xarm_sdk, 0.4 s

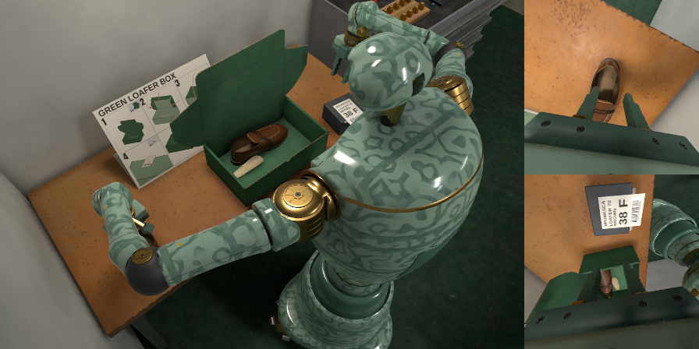R 441 -295 241, 0 30 -95, -100 -1 0, 39. L 421 520 121, 0 -1 -100, -17 99 -1, 43. Base. Camera -212 551 1189, 44 -35 -83, -63 -78 -1
right.set_servo_cartesian([441.4, -295.2, 241.4, -180.0, 17.3, -89.3])
right.set_gripper_position(302)
left.set_servo_cartesian([420.6, 519.9, 121.4, -179.2, 0.0, -170.3])
left.set_gripper_position(334)
base.move(0.0, 0.0, 0.0)

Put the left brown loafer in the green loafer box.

right.set_servo_cartesian([441.6, -295.7, 241.1, -180.0, 17.3, -89.3])
left.set_servo_cartesian([419.2, 533.2, 120.4, -179.3, 0.0, -167.6])
base.move(-0.1, 0.0, 0.0)
